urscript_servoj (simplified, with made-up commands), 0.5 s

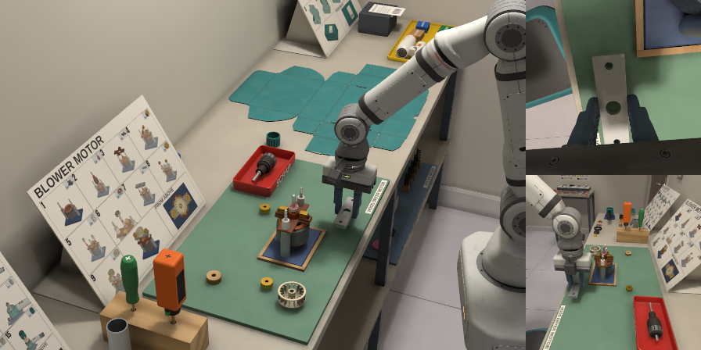R joints 8 9 128 0 43 -83, 436 -53 53, 0 0 -100, 97 -26 0, 30. Torso joints 344. Camera 421 1345 1067, 12 -82 -55, -99 -14 0
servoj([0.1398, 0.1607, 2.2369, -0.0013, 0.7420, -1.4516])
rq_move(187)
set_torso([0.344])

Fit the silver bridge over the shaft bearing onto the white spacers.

servoj([0.0502, 0.1018, 1.9998, -0.0008, 1.0402, -1.3628])
rq_move(252)
